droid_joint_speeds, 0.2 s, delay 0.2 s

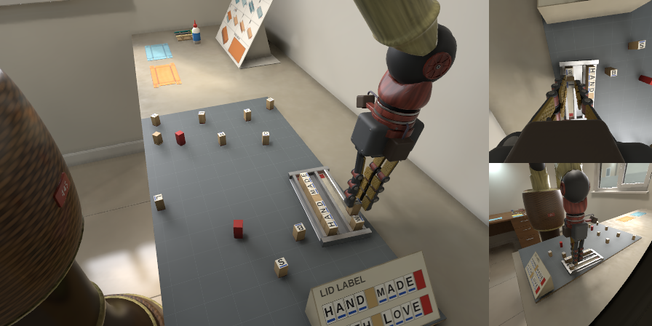R joints 5 57 27 55 -1 46 84, 731 -59 89, -8 0 -100, -100 -2 8, 17. Torso joints 413. Camera 443 -407 522, 14 75 -65, 98 -20 -2

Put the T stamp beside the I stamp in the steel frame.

[0.00, 0.07, 0.00, -0.04, 0.00, -0.02, 0.00, 0.90, 0.000]
